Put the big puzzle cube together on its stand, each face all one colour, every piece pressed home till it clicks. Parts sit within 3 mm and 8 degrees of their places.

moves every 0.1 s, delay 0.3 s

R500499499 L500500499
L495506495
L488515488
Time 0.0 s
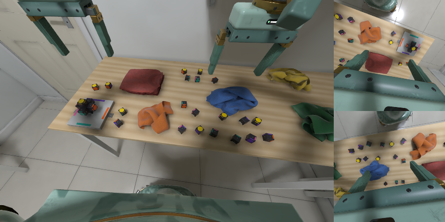C555 R538549315500600500400500503110e603505281 L444541322500600501400500504110e386505282 E503556

L481524481
L476530477
L475532475
R500500500 L476532475499500500500
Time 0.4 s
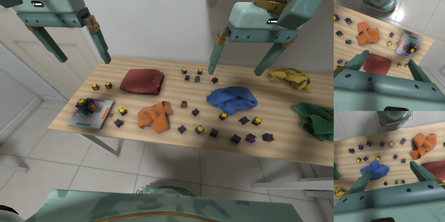C555 R538549315500600500400500503110e603505281 L439547318500600501400500504110e380510278 E503556

L475532475
L475533475
L478528478
L484520484
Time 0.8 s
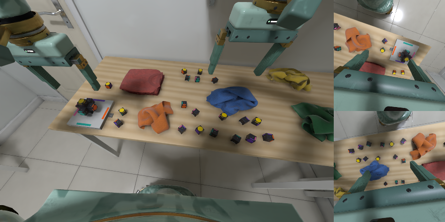C555 R538549315500600500400500503110e603505281 L428562307500600501400500503110e368521267 E503556

L492511491
hold
L500500499
hold
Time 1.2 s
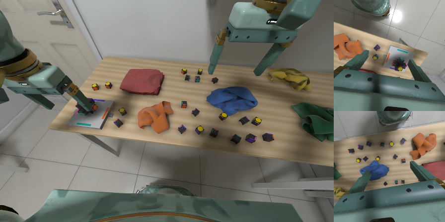C555 R538549315500600500400500503110e603505281 L421572300500600501400500503110e363528258 E503556

hold
R500503500 L500503500e500505503
R500511501e501511504 L500510501499500500500e500518506
R500518501e502518506 L500517501e499528508
R500518500e503519506 L500518500e499529506
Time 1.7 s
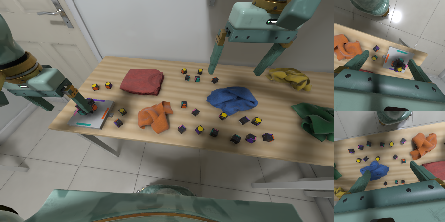C555 R538549315500600500400500503110e603505281 L421572299500600500400500503110e363529258 E503556

R500512498e502515504 L500512499e499523504
R500503497e501506501 L500504498e500511502
Re501501500 Le500505502
L500499499
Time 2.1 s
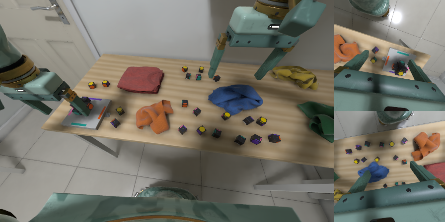C555 R538549311500600500400500503110e604505280 L420572296500600499400500503110e362533256 E503556

hold
hold
R512507493500505500500 L516503504501510500460
R525515485500510500500 L534506509502521500460
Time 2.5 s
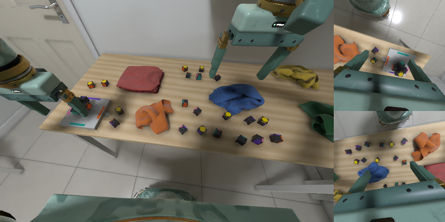C555 R538549311500600500400500503110e604505280 L420572295500600500400500503110e362534257 E503556

R535521481500514500500 L547508512503529500460
R538523479500515500500 L552510514503532499460
R538524477500516500500 L554511514502533498466
R539524477500516500500 L555511513502534498500
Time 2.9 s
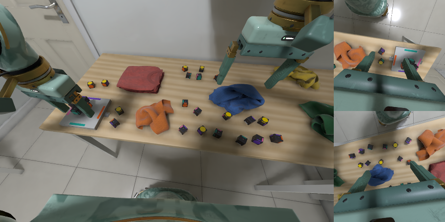C555 R548555305500600500401500517110e613510273 L433574299500600502405499531070e368534270 E503556

R540524477500516500500 L556510514502535498500
R537523478500516500500 L556510514502535497500
R529519482500513499500 L556510514502534497500e550526531
R520512488500508499500 L556511514502534497500
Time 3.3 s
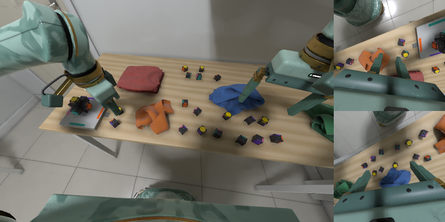C555 R566566296499600500409499540110e627521256 L457579306503600504433500574036e386540291 E503556

R510506494500504500500 L555511514501534497500
R503501498 L556510514501534497500e555527514
L556510513501534496500e556528508
L555510513501534496500e557526503
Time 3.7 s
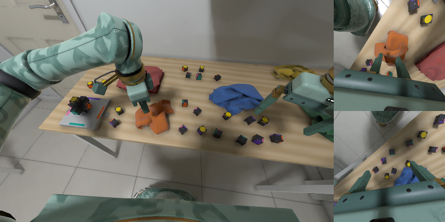C555 R575572290500600500415499553110e632528245 L482584313508600501479500598036e409550303 E503556

L555510514500534497500e559523498
L555511514500534497500e563519493
L554511513500534497500e560509490
L551512512500533497500e557499489
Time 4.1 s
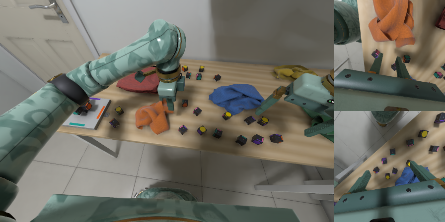C555 R575572291500600500415500553110e632528245 L507588319512599495531501595036e435561305 E503556

L538513509500526498500e542496490
L522513506501518498500e527500492
L509508504501509498500
hold
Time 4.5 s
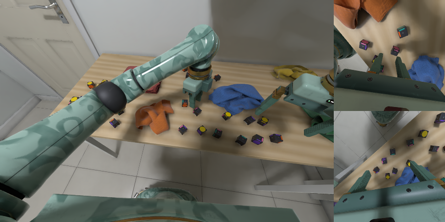C555 R575572291500600500415500553110e632528245 L528594324511599487571502571036e459562301 E503556

L499500501501500500500
hold
hold
hold
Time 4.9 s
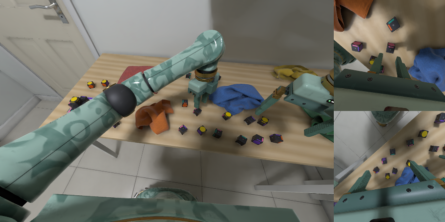C555 R575572291500600500415500553110e632528245 L530596325511599487576500565036e463562300 E503556

hold
hold
hold
L499499499
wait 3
L500514501
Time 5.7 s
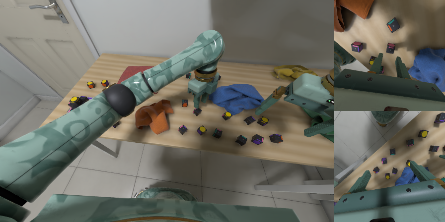C555 R575572291500600500415500553110e632528245 L530596325511599487576500565036e462562300 E503556

L500528503500499499500
L500531502
L499525500
L500517499
L500508500
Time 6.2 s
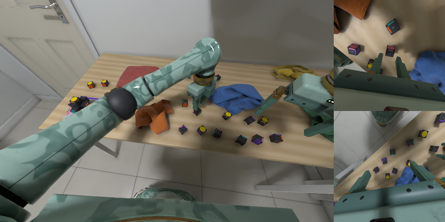C555 R575572291500600500415500553110e632528245 L530604326512598487576500565036e462568298 E503556

hold
hold
hold
L500500499500500500464
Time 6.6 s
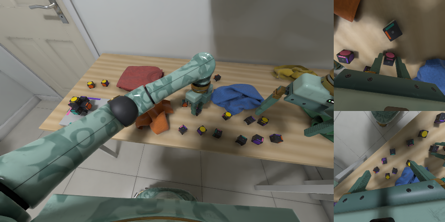C555 R575572291500600500415500553110e632528245 L530611326512598487576500565036e462571296 E503556

hold
hold
hold
L499490500
L499473500500499500500
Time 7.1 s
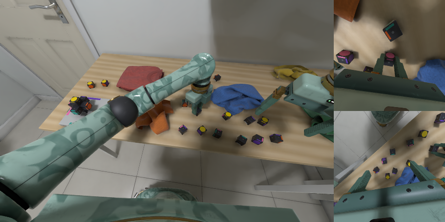C555 R575572291500600500415500553110e632528245 L530611326512598487576500565026e463571296 E503556

L492459500500498500500
L481454500500495500500
L467457500499493500500
L455466500499493501500
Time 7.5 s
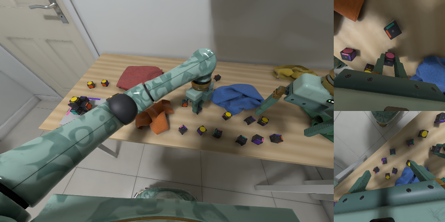C555 R575572291500600500415500553110e632528245 L529603326512599488575499566026e460565300 E503556

L447477500499494501500
L443483500499493500500e444491506
L442489500498493500500e445495500
L441492501499493501500e445495496
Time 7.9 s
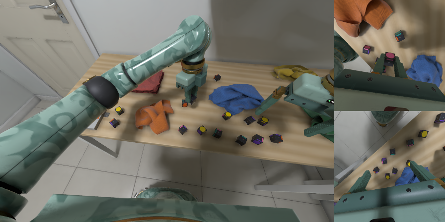C555 R575572291500600500415499553110e632528245 L514586326513599490568499573026e440557306 E503556

L441494501499493501500e446495492
L441495501499493501500e447495488
L441495500499493501500e449495483
L441495500499493501500e451495480
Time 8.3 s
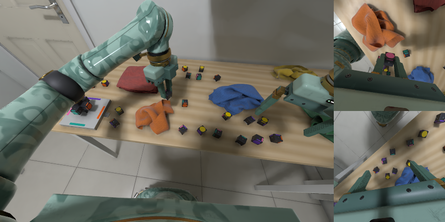C555 R575572291500600500415499553110e632528245 L488581326515599491560499580026e416556304 E503556

L441495501500493501500e451490476
L441495501500493500500e453487473
L441494501499493500500e458490471
L441495501499493501500
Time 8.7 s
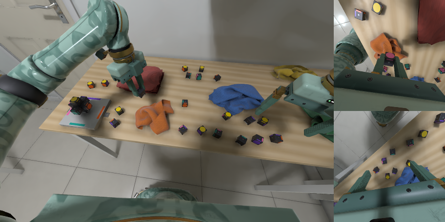C555 R575572291500600500415499553110e632528245 L462579326515599492550499586026e394553295 E503556

L441495501500493501500
L441495501500493500500
L442495501500493500500
L442496501500493501500
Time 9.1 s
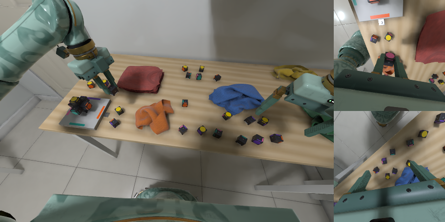C555 R575572291500600500415499553110e632528245 L436577326516599493541500591026e377549281 E503556

L441497501500493501500
L442500501500493501500
L446509501500493501500
L450522501500493501500
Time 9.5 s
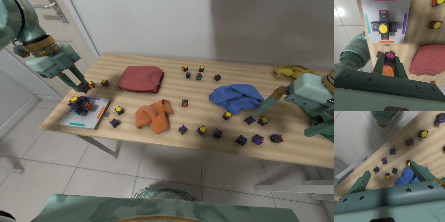C555 R575572291500600500415499553110e632528245 L410575326517598495531499595026e367546268 E503556

L461536501500493501500e494512482
L474548501501493500500e497519486
L486547500501494500500e499518490
L494538500500496501500
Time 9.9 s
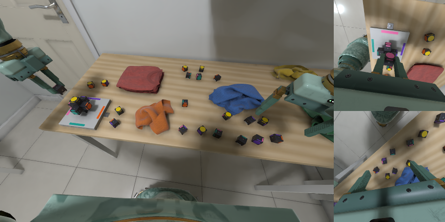C555 R575572291500600500415499553110e632528245 L387582326517599497520500598026e364548259 E503556

L500522500501498501500
L501509500
L500502499500499500500
hold
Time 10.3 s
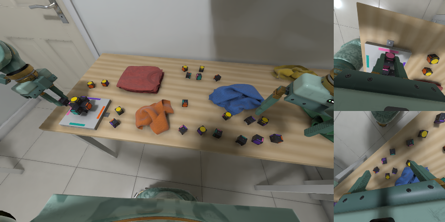C555 R575572291500600500415499553110e632528245 L381600327517599498513500599026e364554256 E503556

hold
hold
hold
L501499500
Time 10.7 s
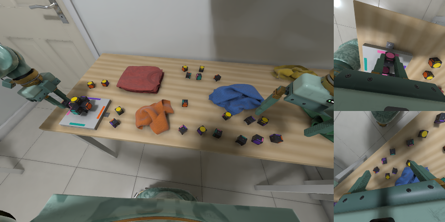C555 R575572291500600500415500553110e632528245 L381601327517599499512500599026e364554256 E503556

hold
L501499500
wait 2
L507500496
L513501494501500500500
L509505495
L503510498
L501510500
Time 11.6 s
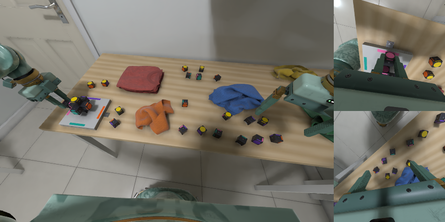C555 R575572291500600500415500553110e632528245 L384601326516599499512499599026e363554255 E503556

L501505500
hold
L500500499
hold
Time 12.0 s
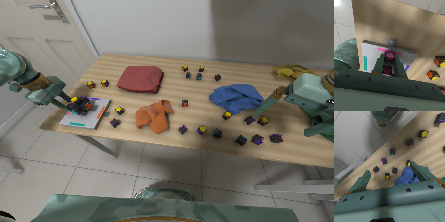C555 R575572291500600500415500553110e632528245 L385605325517599499512499599026e363555254 E503556

hold
L500499500500500500510
hold
L498500500
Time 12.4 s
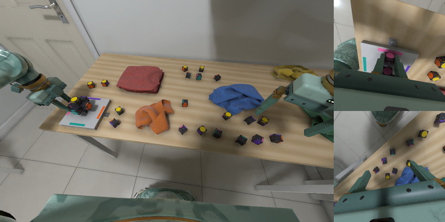C555 R575572291500600500415500553110e632528245 L385605325517599499512499599026e363555254 E503556

L487500501
L478501502499500500500
L484501501
L495500500
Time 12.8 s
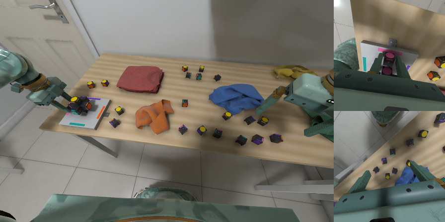C555 R575572291500600500415500553110e632528245 L384605325517599499512499599036e363555254 E503556

hold
hold
L500500500500500500476
hold
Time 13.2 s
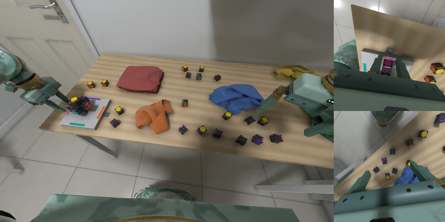C555 R575572291500600500415500553110e632528245 L379606326517599498512500599036e363555255 E503556

hold
L500499499
hold
L503499499
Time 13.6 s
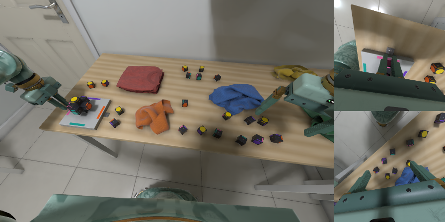C555 R575572291500600500415500553110e632528245 L379606326517599498512500599012e363555255 E503556

L507499498
L511500498
L515500498
L517500498
L516499498
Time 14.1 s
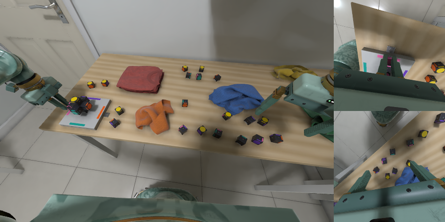C555 R575572291500600500415500553110e632528245 L381605325517599498512500599012e363555255 E503556

L514499498
L511499498
L512500498
L512499498
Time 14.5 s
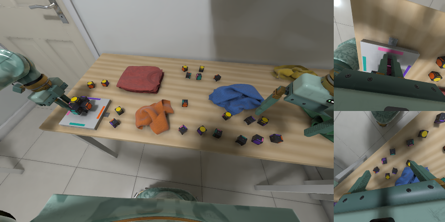C555 R575572291500600500415500553110e632528245 L388606325516599498511500599012e364555255 E503556

hold
L509499499
L501498500
L492495502
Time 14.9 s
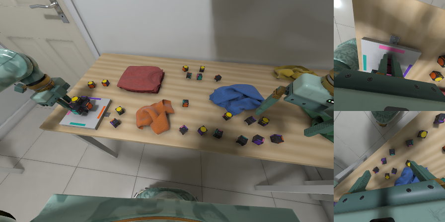C555 R576572291500600500415500553110e633528245 L389606325514599499511500599012e364555255 E503556

L486485502
L485473501
L491466500
L498464500
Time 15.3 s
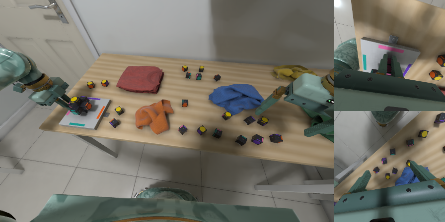C555 R575572291500600500415499553110e632528245 L386604325516599498512500599012e363554255 E503556

L500463500
L500465500
L500477500
L501491500
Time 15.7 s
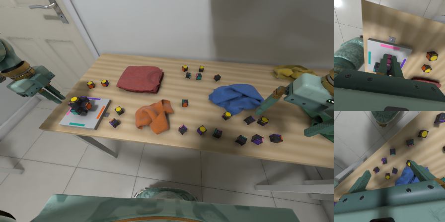C555 R575572291500600500415500553110e632528245 L383589325517599499512499599012e363549256 E503556

hold
hold
hold
R500504500501514499460 L512496489500500501500
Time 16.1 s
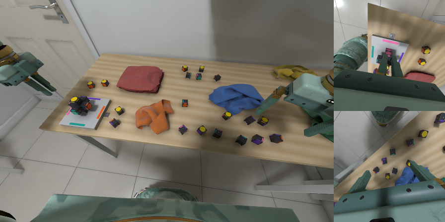C555 R575572291500600500415500553110e632528245 L383581325517599498512500599012e363547258 E503556

R500508501503529497460 L525492479501500503500
R500510501503537496460 L533490472501500505500
R500511502503543496465 L538489467500500505500
R500513502503546495500 L540489466500500505500
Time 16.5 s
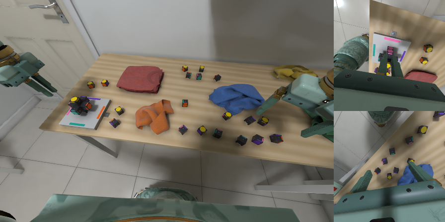C555 R575574291502600502429500570071e632528246 L388579321514599499512499599012e362546255 E503556

R500513500502547494500 L541488465500500505500
R500512499501546494500e495499517 L541488465500500505500
R500512500500546494500e493498518 L540489467500500505500
R500512500498547494500 L531491474500500504500
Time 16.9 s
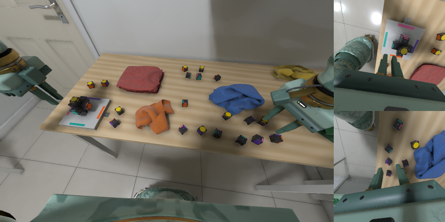C555 R575579292512599501488501599036e630529252 L406575307506600500511499599012e361542252 E503556

R499512499497546495500 L521493482
R497512498497546496500 L511497490
R497512498496546496500 L503499497499500500500
R497512498495546497500
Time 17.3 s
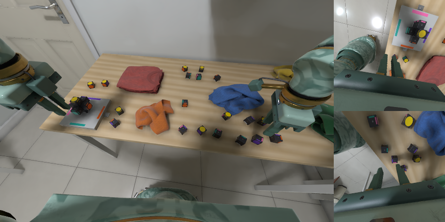C555 R575586292518598487556501583036e627530260 L420571296500600501511499599012e363541259 E503556

R496512499495546497500
R495512499494546498500
R495512499494546500500
R495512500495545501500
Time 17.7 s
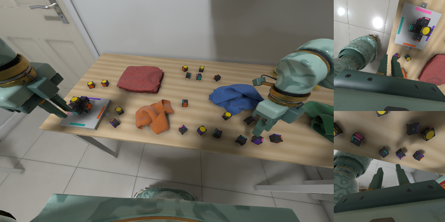C555 R573591291508595470596500526036e627536262 L420571296500600500511500599012e363541259 E503556

R495511501495544502500
R496509501496536502500
R497506500497525502500
R498503500499512501500
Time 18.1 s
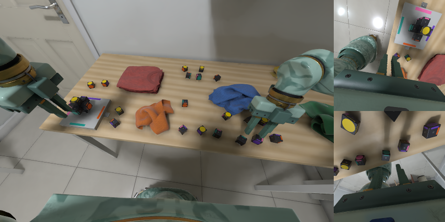C555 R571597291483592464591500458036e629542256 L420571296500600500511500599012e363541259 E503556

hold
R500499499500500500500
R500499499
hold
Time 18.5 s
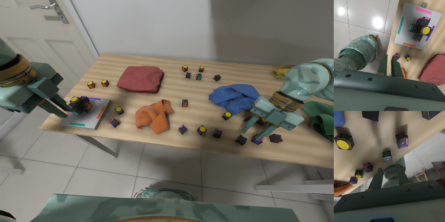C555 R570599291474591467579500438036e630544252 L420571296500600500511500599012e363541259 E503556

hold
R499513500
R499526501
R500529501
R500524500e499504503
R499515499
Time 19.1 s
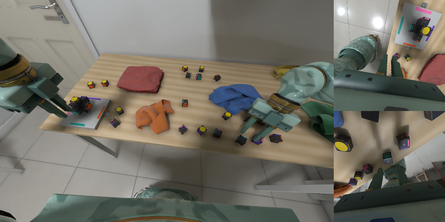C555 R570604292474591466579500439036e630546253 L420571296500600500511500599012e363541259 E503556

R500507500
hold
hold
hold
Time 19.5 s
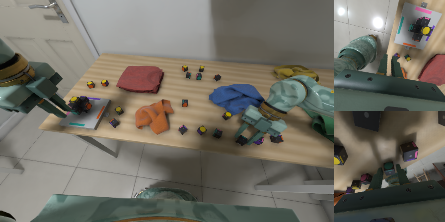C555 R570612291474591467579500439036e630546254 L420571295500600500511500599012e363541259 E503556

hold
R500500499500500500464
hold
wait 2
R499497500
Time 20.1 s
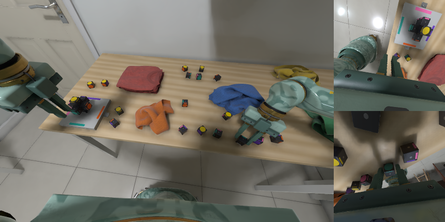C555 R570612291474591467579500439026e630547254 L420571295500600500511500599012e363541259 E503556

R497483501500498500500
R493469503500492500500
R484467506500475500500
R476473511499458500500
R470480516499450500500
